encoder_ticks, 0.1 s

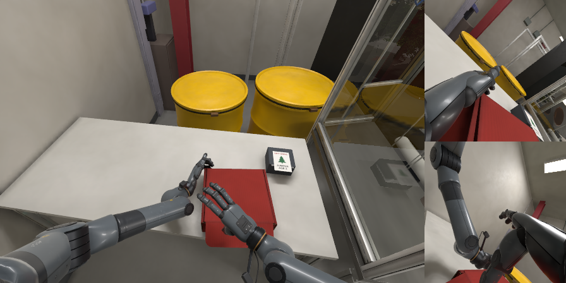R joints 5 51 -64 124 78 19 -52, 383 38 184, 48 65 -59, 34 49 81, 96, tips 17 -37 106, 32 130 106, 6 131 107, -20 130 104. L joints 24 31 -64 71 71 28 64, 609 52 96, 34 -94 -9, -94 -35 6, 0, tips 67 -95 79, 27 -81 104, 6 -85 111, -16 -79 106. Torso joints 813. Base. Head 7 46. Camera 130 10 769, 69 8 -72, 12 -99 0
2105,2624,1319,3462,2935,2260,1451,96,17,-37,106,32,130,106,6,131,107,-20,130,104,2321,2397,1323,2851,2858,2365,2779,0,67,-95,79,27,-81,104,6,-85,111,-16,-79,106,813,0,0,2048,2126,2569

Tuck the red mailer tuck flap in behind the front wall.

2094,2623,1263,3449,2851,2351,1485,96,17,-38,106,32,130,106,6,131,107,-21,130,104,2320,2398,1324,2852,2858,2365,2779,0,66,-95,79,27,-81,105,6,-85,111,-15,-78,105,813,0,0,2048,2125,2570
